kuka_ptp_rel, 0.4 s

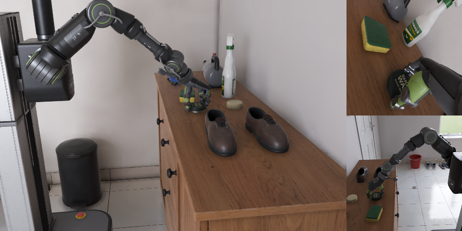R joints 138 -9 6 88 42 -15 -57, 599 -19 824, 6 -5 -100, 87 48 3, 71, tips 15 -1 113, 26 87 113, 6 87 114, -12 48 55, -26 45 51. Torso joints 649. Camera 360 -1326 1242, 10 94 -33, 99 -11 -2

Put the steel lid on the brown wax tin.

PTP_REL {A1 0.20, A2 -0.12, A3 0.04, A4 0.14, A5 0.01, A6 -0.01, A7 0.13}
GRIP(78.5)
SET_thumb({thumb_x -0.9, thumb_y -15.0, thumb_z -1.3})
SET_index({index_x -0.1, index_y 10.4, index_z -2.7})
SET_middle({middle_x 0.0, middle_y 11.4, middle_z 0.1})
